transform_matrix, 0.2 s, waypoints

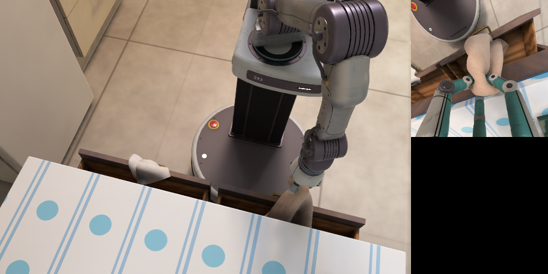R 343 130 779, -3 -2 -100, 84 54 -3, 6, tips 0 -12 122, 8 5 120, -7 4 120. Camera 729 3 1639, -46 -13 -88, -26 97 -1
matrix: -0.539 0.842 -0.031 0.343 0.842 0.539 -0.015 0.130 0.004 -0.034 -0.999 0.779; gripper: 0.006; thumb: 0.000 -0.012 0.122; index: 0.008 0.005 0.120; middle: -0.007 0.004 0.120

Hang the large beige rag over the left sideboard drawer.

matrix: -0.539 0.828 -0.152 0.261 0.842 0.530 -0.099 0.131 -0.002 -0.182 -0.983 0.737; gripper: 0.017; thumb: 0.000 0.009 0.108; index: -0.016 -0.009 0.100; middle: 0.016 -0.009 0.100
